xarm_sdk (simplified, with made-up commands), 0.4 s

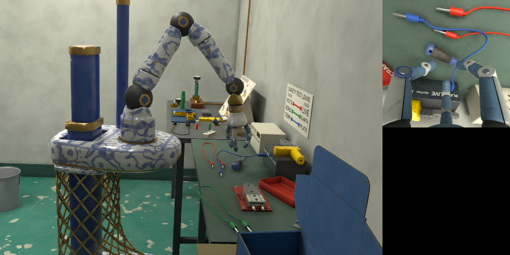R 456 128 93, 12 3 -99, 14 99 5, 47, tips 0 -32 146, 27 16 146, -27 16 147. Base. Camera 518 -1493 573, -16 96 -25, 98 17 5
arm.set_servo_cartesian([456.1, 128.4, 92.6, 177.2, 6.6, 171.8])
arm.set_gripper_position(283)
arm.move_thumb(0.0, -32.0, 146.4)
arm.move_index(27.1, 15.7, 146.4)
arm.move_middle(-27.4, 15.9, 146.7)
base.move(0.0, 0.0, 0.0)

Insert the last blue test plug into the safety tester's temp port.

arm.set_servo_cartesian([434.7, 90.2, 92.7, 179.8, 0.2, 147.9])
arm.move_thumb(0.0, -31.7, 146.7)
arm.move_index(26.9, 15.7, 146.7)
arm.move_middle(-27.4, 15.6, 147.0)
base.move(0.2, 0.0, 0.0)
